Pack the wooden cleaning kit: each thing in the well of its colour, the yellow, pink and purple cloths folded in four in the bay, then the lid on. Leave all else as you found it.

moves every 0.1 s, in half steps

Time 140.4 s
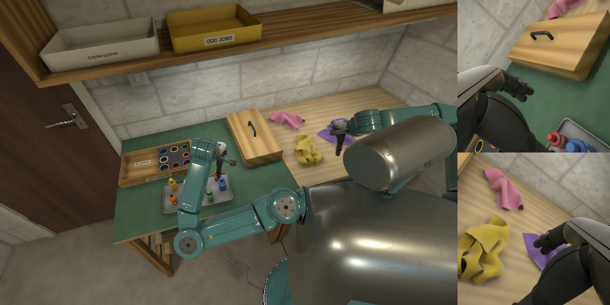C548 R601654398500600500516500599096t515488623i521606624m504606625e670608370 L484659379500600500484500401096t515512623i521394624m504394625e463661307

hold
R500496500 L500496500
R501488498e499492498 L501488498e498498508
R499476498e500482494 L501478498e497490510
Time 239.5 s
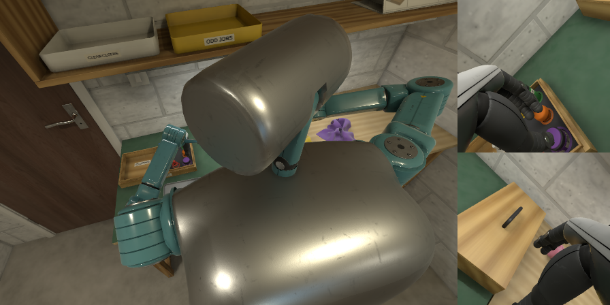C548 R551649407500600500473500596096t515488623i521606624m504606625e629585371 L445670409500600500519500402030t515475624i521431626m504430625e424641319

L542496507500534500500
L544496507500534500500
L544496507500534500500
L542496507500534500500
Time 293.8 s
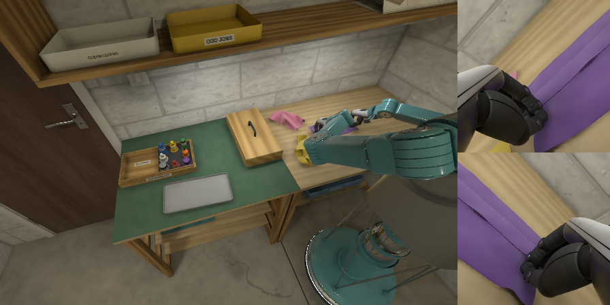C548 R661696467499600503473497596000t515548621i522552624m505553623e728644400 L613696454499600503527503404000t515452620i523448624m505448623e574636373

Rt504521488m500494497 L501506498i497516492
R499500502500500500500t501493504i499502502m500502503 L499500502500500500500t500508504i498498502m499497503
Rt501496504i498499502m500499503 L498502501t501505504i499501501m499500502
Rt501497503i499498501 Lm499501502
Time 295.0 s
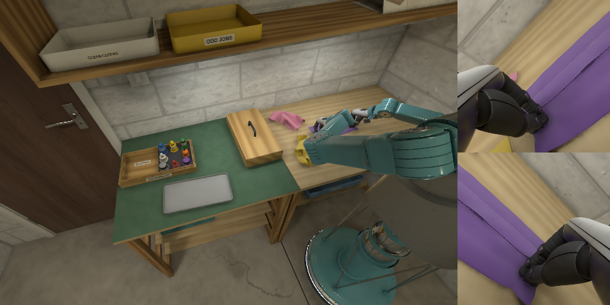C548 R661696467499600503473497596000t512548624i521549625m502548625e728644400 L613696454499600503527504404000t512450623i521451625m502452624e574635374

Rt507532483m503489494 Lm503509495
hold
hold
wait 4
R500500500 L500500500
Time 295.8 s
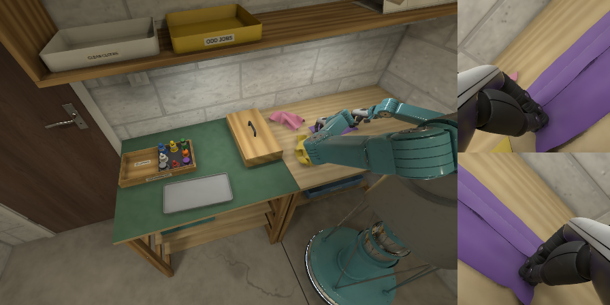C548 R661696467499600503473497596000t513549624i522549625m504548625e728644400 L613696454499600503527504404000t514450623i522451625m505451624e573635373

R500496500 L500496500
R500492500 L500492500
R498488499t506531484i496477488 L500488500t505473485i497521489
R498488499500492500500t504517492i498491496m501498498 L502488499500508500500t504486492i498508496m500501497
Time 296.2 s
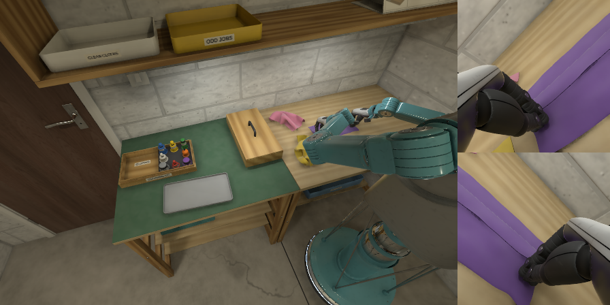C548 R661694467499600503473497596000t513549624i522549625m504548625e728644400 L613694454499600503527503404000t514450623i522451625m505451625e573635374

R498490499500484500500t502490500i500510500m500514501 L502490499500516500500t502513501i500488501m499486500
R498494499500478500500t502471501i500524500m499529502 L502494501500522500500t501531502i500479500m499473502
R499498498500474500500i501521500m500522500 L502498501500526500500t502530503i500479500m500479502
R499498498500472500500t501475501i499519500m500514500 L502498499500528500500t500524501i500482499m500485500
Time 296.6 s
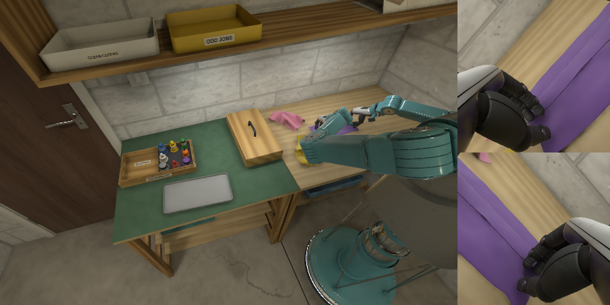C548 R661693467499600503458497591026t515528625i522568626m503571626e731641401 L614693454499600503512503401027t515473625i522432626m504429626e569634373

R499498498498472499500m501507499 L502500499498528499500m500494499
R499500498498472499500 L504500501498528499500
R498500499500472500500i500502500 L502500501500528500500m500498500
R498500499500472500500 L502498499500528500500t500501500
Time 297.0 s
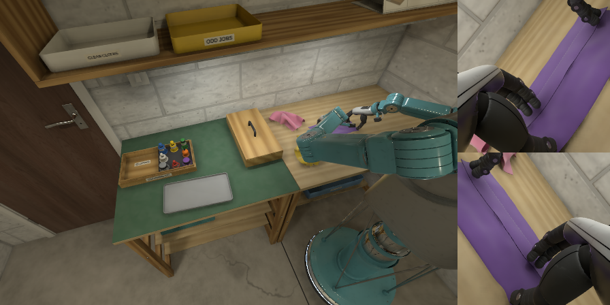C548 R660693466499600503440497580045t515517625i521577626m504577625e734638404 L615693454500600503491503400045t515483624i522423625m504423625e566632373

R497498497498472501500 L502498499498528499500
R497498497498472501500 L502498501498528499500
R499500498500472500500 L504498501500528500500e487480509
R499498498500472500500 L504500499500528500500
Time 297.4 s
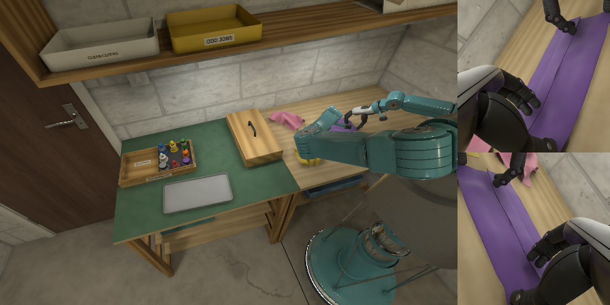C548 R660693466499600502425498566046t515517625i521577626m504577625e736635407 L615693454500600502470502405045t515483624i522423625m504423625e563628374

R499500498498472499500 L502500499500526500500
R496498499500472500500 L502500499498528499500
R499500498500474500500 L502500499498528499500
R499500498500474500500 L502500501500526500500
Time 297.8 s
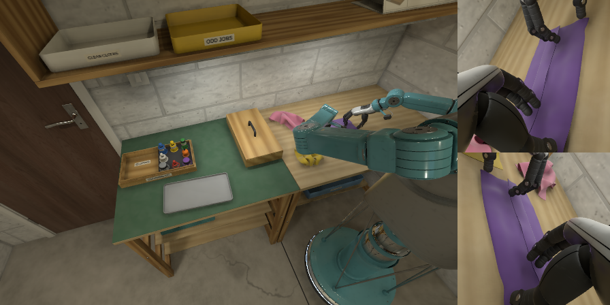C548 R659692465499600502413498549046t515517625i521577626m504577625e736632409 L616692453500600502451502413045t515483624i522423625m504423625e562625376

R499502498498474499500 L502502501500524500500
R498506499498484499500 L502506499498516499500
R498510499 L502510501
R499514498 L502512501
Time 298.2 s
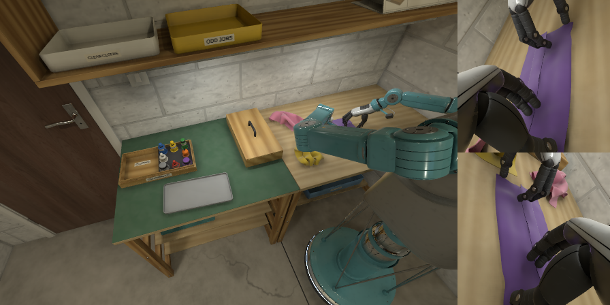C548 R659694465499600501407499538046t515517625i521577626m504577625e734631411 L616694454501600501441501419045t515483624i522423625m504423625e562624378

R501514498 L501512498
R500510500 L501510498
R500504500 L500506500
R500502500
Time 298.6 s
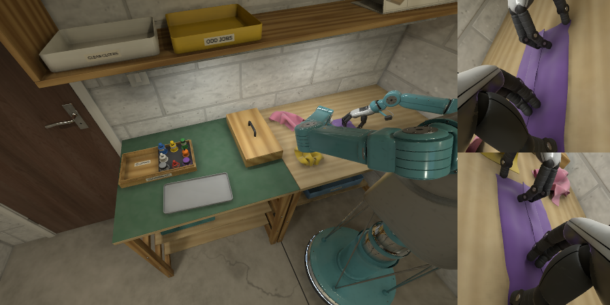C548 R659696465499600500407499538046t515517625i521577626m504577625e734632410 L616696453501600501441501419045t515483624i522423625m504423625e563624378

hold
Rt500499500
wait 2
R501502498 L501502498t501500500
R501502496 L502504494
R503504497t500499499 L502504494
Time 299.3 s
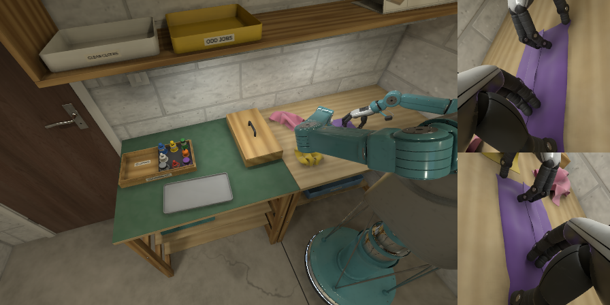C548 R659696464499600501407499538046t515517625i521577626m504577625e734632410 L617696453501600501441501419045t515483624i522423625m504423625e563625377

R503506497 L501506496t501501500
R501506498 L501508498
hold
R500506500t501501501i500498500m500499500 L501508498t501498500i499501500m500501500
R498508499t501509500i500493499m500497499 L502508499t501491499i499505499m500503499
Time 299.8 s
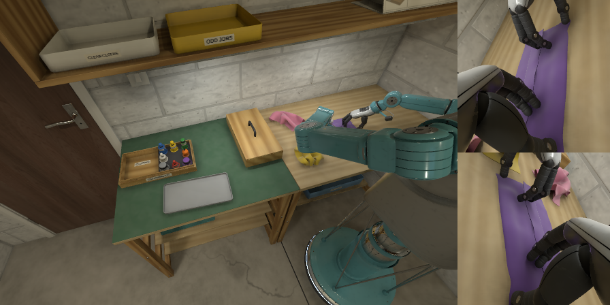C548 R659696464499600501408498538046t515517624i521577626m504577625e734632410 L617696453501600501441501419045t514483624i521423625m504423625e563625377

R497508497t502516498i500489498m500494499 Lt502484498i499510499m500505499
R497508497t502522496i500486497m500492498 L504508501t502479496i500513498m500507499
R496506499t502519496i500489498m500492499 L504508501t502482496i500511498m500507499
R496504499t501512497i499492498m500493499 L504506501t501488497i500509498m500507499
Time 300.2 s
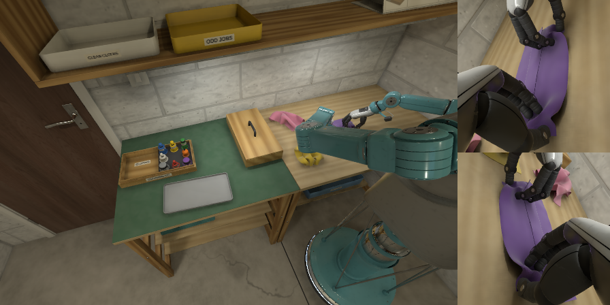C548 R658696464499600501407499538017t516535621i521564623m504570624e733632410 L618696453501600501441501419017t516465621i521436623m504429624e564625378

R499504498t501507499i499493499m500494500 Lt501493498i500506499m500507499
R499504498t500502500 L501506498t500497500
R498506499t500502500i500496500m500495500 L502506501t500496500i500504500m500505500
R498506499t500500501 L502508501t500498500
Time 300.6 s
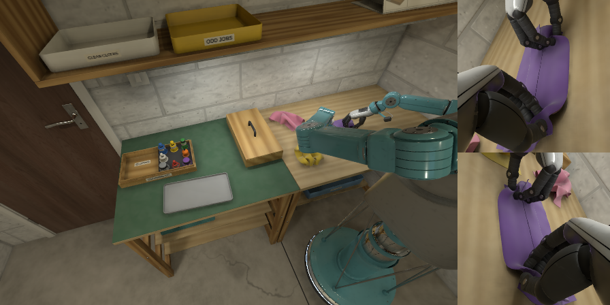C548 R657696464498600501407498538007t517540621i520559623m504565624e733632410 L618697453501600501441502419006t517459620i521440623m504435623e565625378

R498506499t500501500m500496500 L502508501t500496499i500505499m500505500
R497506497t500500501 L502508499t500498500i500503500
R497508497t500506498i500495499m500495499 L502508499t501494499i500505499m500504500
R497508497 L502508499m500503500
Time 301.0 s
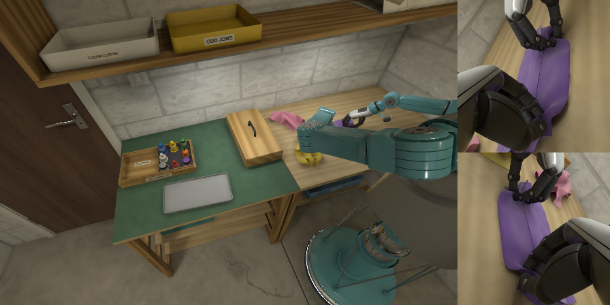C548 R657696464498600501408498538005t516540621i521557623m504562624e733633410 L619697454501600502441502419001t516458621i521443623m504439623e565625378

Rt501510497i500494499m500495499 L502508499t501492497i500506498m500504499
R499506498i500494498m500495499 L504508499t501492497m501504499
R497508497t501510497i500493498 Lt501491497i499507498m501504499
R497508497t501511496i500492497m500495499 L504508499
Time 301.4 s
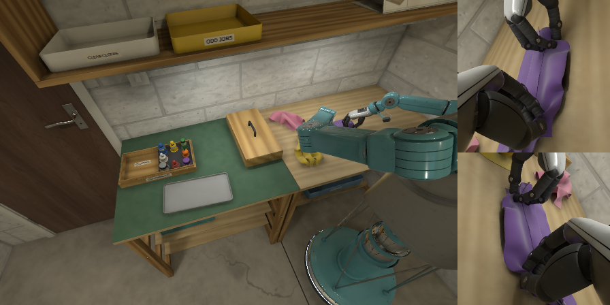C548 R656696463498600501408498538001t516541621i521556623m504559623e732633410 L620696454501600502441502419000t516457621i521443623m504441623e566625378

R497506497m500496499 L504508499t501490497i500508498m500504500
R494508498t501512496i499491497 L504508499t501490496
R494508498m500497499 L504508499t501489496m500504499
R497506497 L504508499t501488496i499509497m500504499
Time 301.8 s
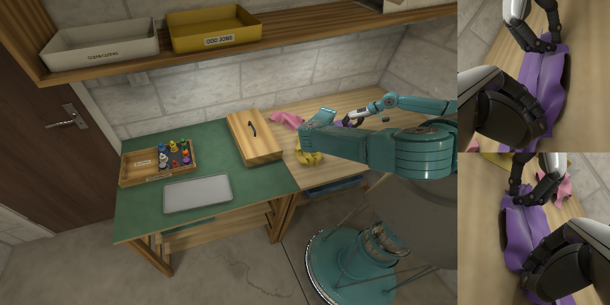C548 R655696463498600501408498538000t516541622i521556624m504557623e732633410 L620696454501600502441502419000t516458622i521444624m504443624e566625378

R497508497i500490497m501497499 Lt501488495
Rt501513495 L502508499t501487495m500504499
R499506498m500496499 Li500510497m500505499
Ri499490496m500496499
Rt501514495 Lm500505498
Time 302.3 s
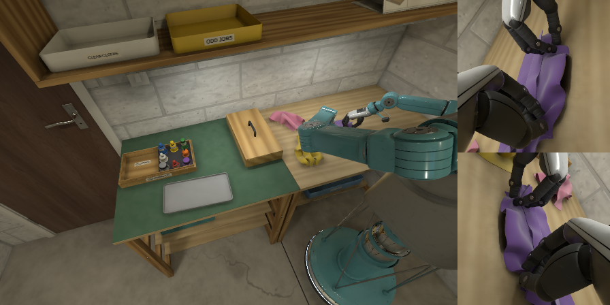C548 R655696463498600501408498538000t517541622i521555624m504556623e732633410 L621696454501600502441502419000t516459622i521445624m504444624e566625379

Lt501485494i499510496
Ri499489496
R500508500t501515494m500496499
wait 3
R502504501m500496498 L498504499
R502498501 L498498499
R504490501i499488495 L496490499
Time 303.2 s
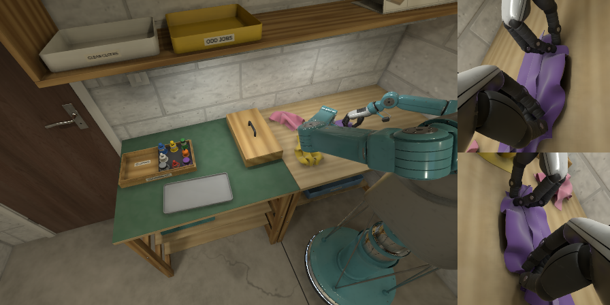C548 R655696463499600500407499538000t516541623i521555625m504555624e732633410 L621696454501600501441501419000t516459622i521445624m504444624e566625379

R504482501 L495482497
R504476501 L495478497
R504476501 L496476499
R506472502500502500500 L496472501
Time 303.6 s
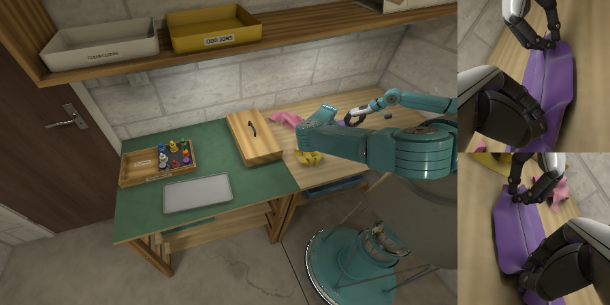C548 R656692463499600501408499538000t516541623i520555624m504554624e734631411 L620692453501600501441501419000t516458622i521445624m504444624e563624378

R504466501 L496466499500498500500
R504462501500504500500 L497460497500494500500
R506458502499506498500 L497458497499492502500
R506456500499508498500 L496456499498494501500
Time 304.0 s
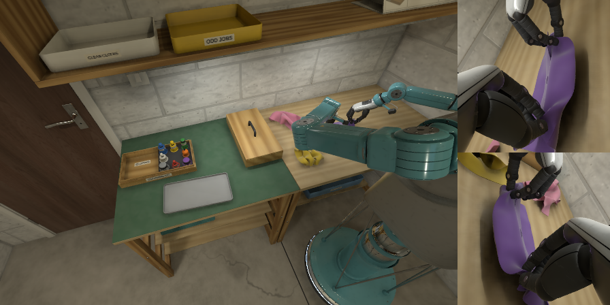C548 R657683463499600500409499541000t516541623i520555624m504554624e737629412 L619683453500600501444501417000t516458622i521445624m504444624e560621378

R504456499500506500500 L497456497498494499500
R504456501500506500500 L497456497500494500500
R504454501498506499500 L497456497499494502500
R504456501498506499500 L497456497498494501500
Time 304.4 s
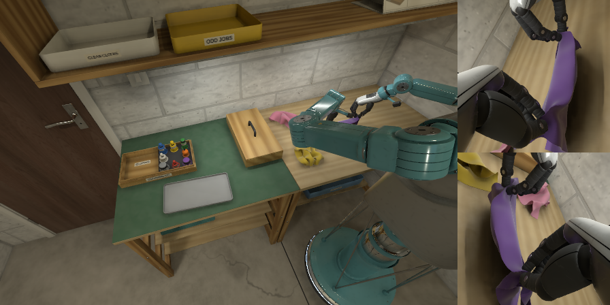C548 R658673463500600500411500545000t516541623i520555624m504554623e739625413 L618674452500600501448500415000t516458622i521445624m504444624e557617378

R506458500498506499500 L497458497498494499500e488476505
R504468501501506498500 L496468499500496500500
R502482501 L496482499
R502494501 L498492499498498499500
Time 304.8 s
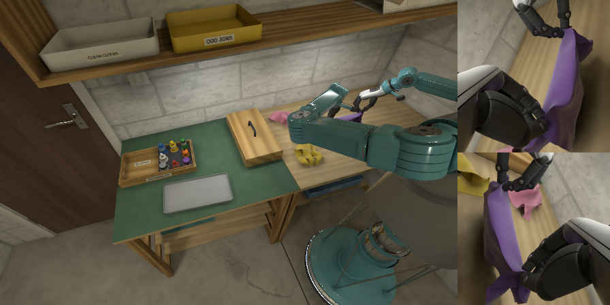C548 R659667463500600500413500549000t516541623i520555624m504554623e740623414 L618667452500600500450500413000t516458622i521445624m504444624e555614379

hold
Rt501515494
Lm500505498
hold
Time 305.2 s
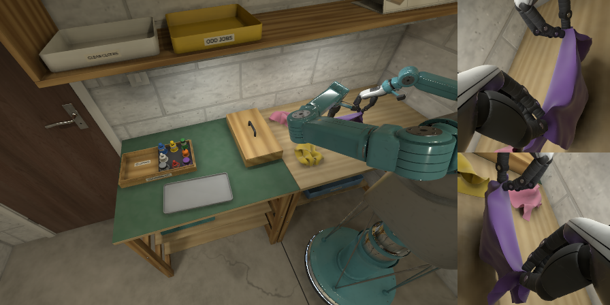C548 R659666463500600500413500549000t516541623i520555624m504554623e740623414 L618666452500600499451499413000t516458622i521445624m504444624e555613379

hold
Lm501505498
hold
hold
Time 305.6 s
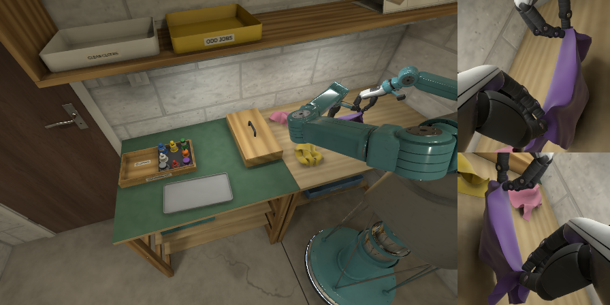C548 R659666463500600500413500549000t516541623i520555624m504554623e740623414 L618666452500600499451499413000t516458622i521445624m504444625e555613379

Lt501485494
hold
hold
Li500511496
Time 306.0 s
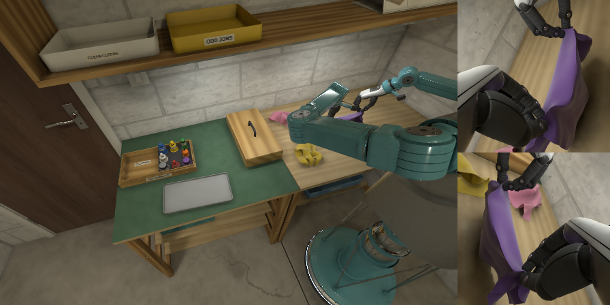C548 R659666463500600500413500549000t516541623i520555624m504554623e740623414 L618666452500600499451499413000t516458622i521444624m504444625e555613379

hold
Lt501485494
hold
Lm500506497
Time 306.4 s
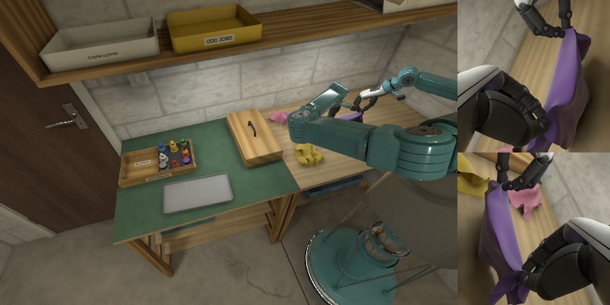C548 R659666463500600500413500549000t516541623i520555624m504554623e740623414 L618666452500600499451499413000t517458623i522444625m504444625e555613379

Li498512495
hold
hold
hold
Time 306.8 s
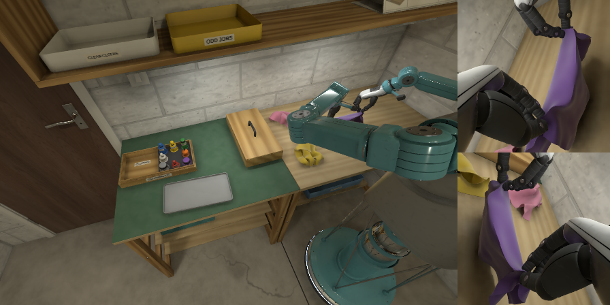C548 R659666463500600500413500549000t516541623i520555624m504554623e740623414 L618666452500600499451499413000t516458623i520444625m504444625e555613379

hold
R501506496 L499506496
R503514490500498500500 L500514492501502502500
R504522486 L504522486501504502500
R507526483500496500500 L505528483500504500500
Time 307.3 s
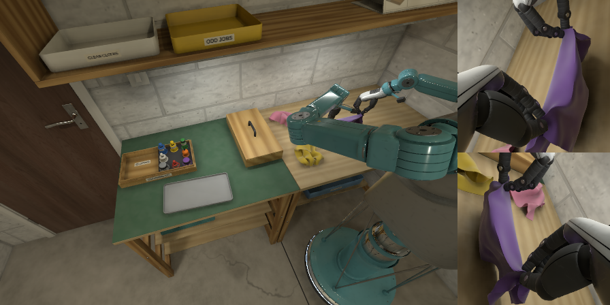C548 R659669462500600500412500548000t516541623i520555624m504554623e741624413 L618669450499600500450500414000t516458623i520444625m504444625e555615378

R507530481500496500500 L503530480500504500500
R506532479498496499500 L504530478500504500500
R506528479500496500500 L506528479500504500500
R506526477 L506528477
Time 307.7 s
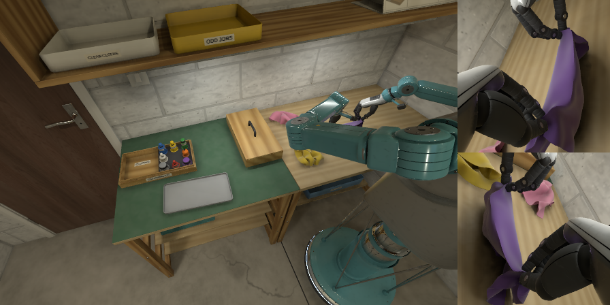C548 R660675457500600500411500545000t516541623i520555624m504553623e743626410 L619675446499600500447500415000t516458623i520444625m504444625e554618376

R507522473500498500500 L507524475
R510520472 L508520471
R510518470 L508518469
R508520469 L506518469
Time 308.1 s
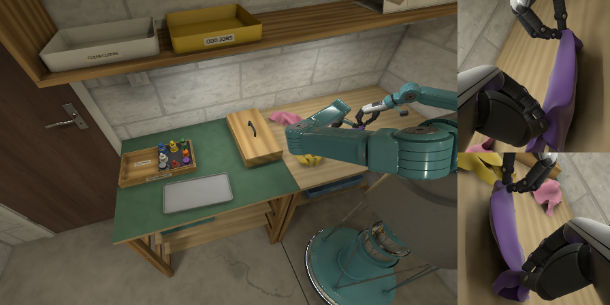C548 R662680451500600500410500544000t516541623i520555624m504553623e747628407 L621680440499600500447500415000t516458623i520444625m504444625e554622373

R508518469 L506518469
R508518469 L508518469
R510518470 L508518469
R510516472 L508518469
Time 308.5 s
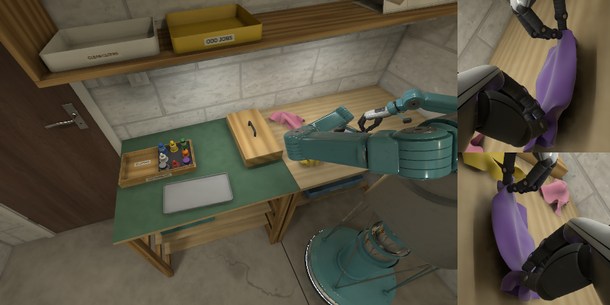C548 R664684445500600500410500544000t516541623i520555624m504553623e750630403 L623684433499600500447500415000t516458623i520444625m504444625e553625369

R507514473 L508514471
R507512473 L505512474
R507510475 L504510476
R509510475 L507510475e494504490
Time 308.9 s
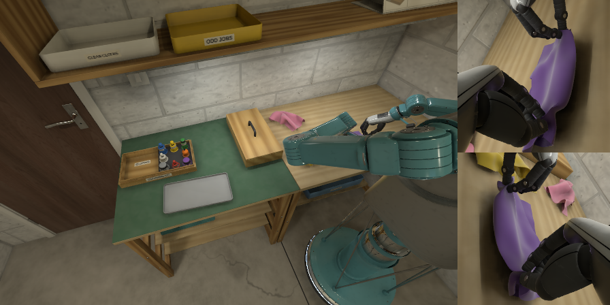C548 R666687439500600500410500544000t516541623i520555624m504553623e753630399 L625687427499600500447500415000t516458623i520444625m504444625e552628366

R508508477 L507510475
R506510477 L506508477
R505512481 L506512479
R504514485 L502514484
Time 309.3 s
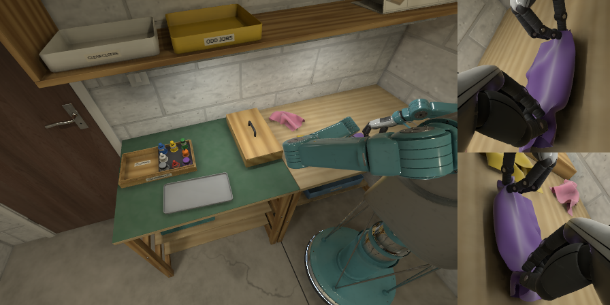C548 R667689434500600500410500544000t516541623i520555624m504553623e755631397 L626689422499600500447500415000t516458623i520444625m504444625e552629364

R505516491 L501516490
R503516495 L502516494
R501516496 L501516498
R501516498 L500516500
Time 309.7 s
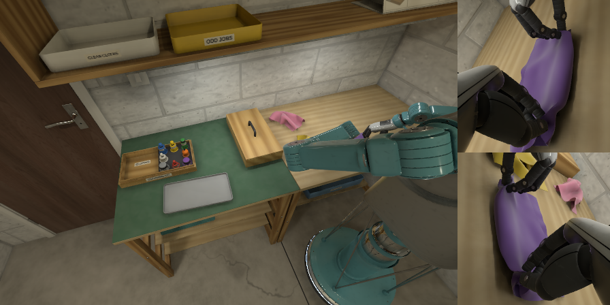C548 R668692432500600500410500544000t516541623i520555624m504553623e755632395 L627692421499600500447500415000t516458623i520444625m504444625e552631363

R500512500 L500512500
R500506500 L501506498
hold
hold
